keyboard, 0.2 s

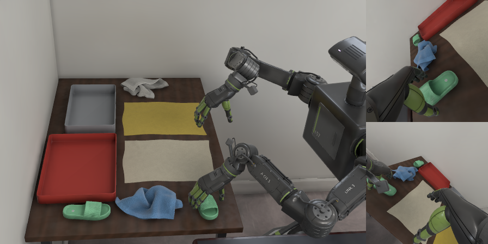R 166 931 1385, 0 100 0, -96 0 -28, 96, tips 15 -12 123, 21 106 124, 4 106 125, -13 107 122, -28 104 102. L 145 1098 1162, 1 100 0, 98 -1 21, 85, tips 15 2 125, 21 -98 126, 4 -99 125, -12 -98 122, -28 -99 105. Base. Camera 1935, 3 56 83, 100 -6 0

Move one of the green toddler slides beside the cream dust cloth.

L> a1 f10 s1 x7 thumb 0 -2 0 index 0 3 0 middle 0 1 0
